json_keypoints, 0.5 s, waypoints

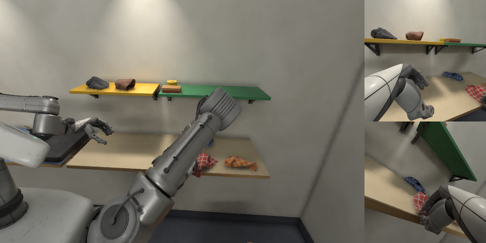R 548 -373 8, 51 -22 -83, 77 -32 56, 2, tips 18 44 131, 24 61 134, 6 64 134, -11 62 132. L 523 6 201, 17 -64 -75, -97 2 -24, 50, tips 13 -18 134, 25 -84 135, 7 -83 135, -11 -84 132. Base. Camera -193 -364 622, 91 4 -42, 5 -100 2
{"right": {"points": [486.4, -346.7, 107.8, 539.2, -369.7, 2.0, 556.0, -376.8, 14.2], "thumb": [17.8, 44.3, 130.9], "index": [24.3, 60.6, 133.8], "middle": [6.2, 64.3, 134.1], "ring": [-11.1, 62.3, 131.5]}, "left": {"points": [501.8, 82.9, 290.6, 488.9, 6.4, 192.7, 556.4, 5.1, 209.6], "thumb": [13.2, -17.7, 134.0], "index": [24.9, -83.7, 135.5], "middle": [6.6, -83.4, 135.3], "ring": [-11.5, -84.1, 131.7]}, "base": [0.0, 0.0, 0.000]}

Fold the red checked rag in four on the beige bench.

{"right": {"points": [488.7, -347.9, 105.1, 538.4, -369.9, -2.9, 561.0, -379.4, 13.5], "thumb": [15.9, 37.6, 134.0], "index": [24.2, 61.1, 134.5], "middle": [6.1, 64.5, 135.2], "ring": [-11.1, 57.7, 131.5]}, "left": {"points": [501.8, 81.9, 291.0, 489.1, 5.5, 193.1, 556.3, 4.2, 209.9], "thumb": [12.2, -17.7, 133.9], "index": [24.9, -83.6, 135.5], "middle": [6.6, -82.5, 134.8], "ring": [-11.5, -84.0, 131.7]}, "base": [0.0, -0.1, 0.000]}
